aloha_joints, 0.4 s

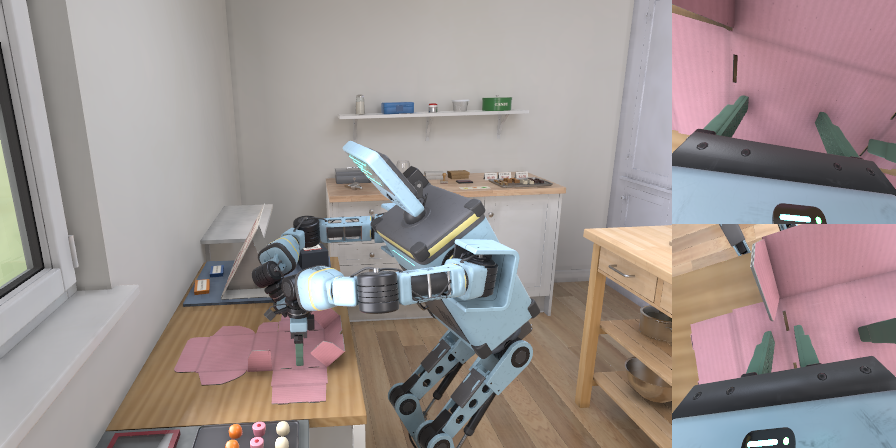R joints 123 23 -101 79 -57 91 -111, 481 -89 827, -52 14 -84, 27 96 0, 29. L joints 130 18 -107 90 -83 76 -125, 535 59 815, 2 0 -100, -25 -97 0, 94. Torso joints 325. Base. Camera 821 1338 1567, -29 -92 -27, -95 31 -3
[2.273, 0.319, -1.861, 1.566, -1.450, 1.318, -2.177, 0.86, 2.149, 0.395, -1.762, 1.374, -0.987, 1.590, -1.938, 0.26, 0.325, 0.000, 0.000, 0.000]

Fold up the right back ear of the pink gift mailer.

[2.262, 0.308, -1.879, 1.560, -1.467, 1.315, -2.173, 0.87, 2.344, 0.482, -1.866, 1.687, -1.331, 1.372, -1.723, 0.34, 0.322, 0.000, 0.000, 0.000]
